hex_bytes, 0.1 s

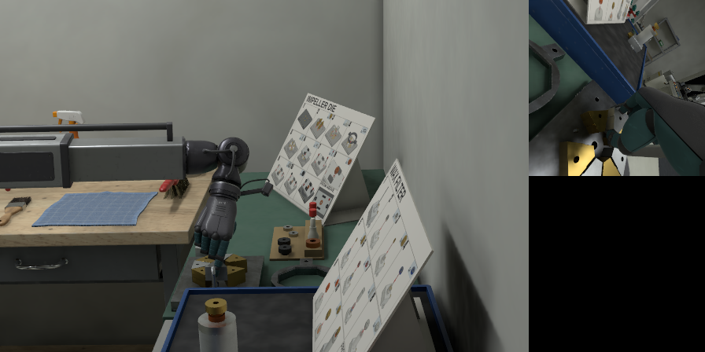R -123 609 1451, -20 98 3, -10 1 -100, 8, tips 15 34 122, 15 80 123, 7 33 70, -8 29 65, -17 31 56. Base. Camera 1573, -1 28 96, 100 4 0

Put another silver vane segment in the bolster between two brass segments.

8077F8824800800800FFF800800800800800800800800800800800800800800800800800800
